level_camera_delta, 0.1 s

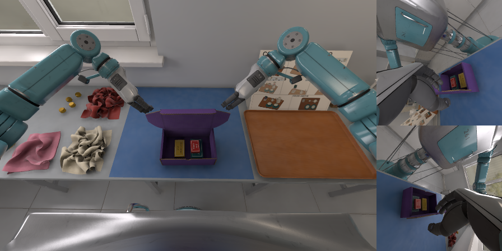R 156 397 367, -28 92 27, -71 -1 -70, 38, tips 15 21 125, 21 74 125, 4 73 126. L -158 405 363, 36 90 26, -59 0 81, 38, tips 15 -20 124, 21 -73 125, 4 -73 125. Base. Head 0 56. Camera 1427, 0 83 56, 100 0 0

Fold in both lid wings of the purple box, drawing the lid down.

R494522501505478504501t500500501m500500500 L502514500500500500501t500500500i500500500m500501500 B500500500
